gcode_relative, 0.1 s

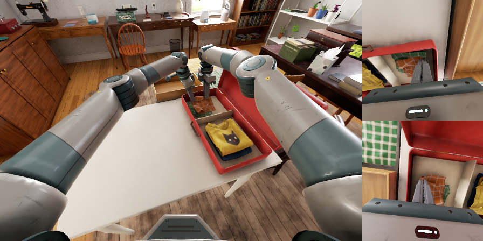R 818 -159 50, -2 -12 -99, -95 -30 6, 3. L 791 -71 49, 4 -32 -95, 95 30 -6, 2. Base. Head 0 48. Camera 137 0 586, 66 0 -75, 0 -100 0

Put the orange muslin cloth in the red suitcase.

T1 G91 G1 X0.4 Y0.2 Z-0.1 A0.0 B0.0 C0.0 S0.0
T2 G91 G1 X0.0 Y0.0 Z0.0 A0.2 B-0.1 C0.0 S0.6
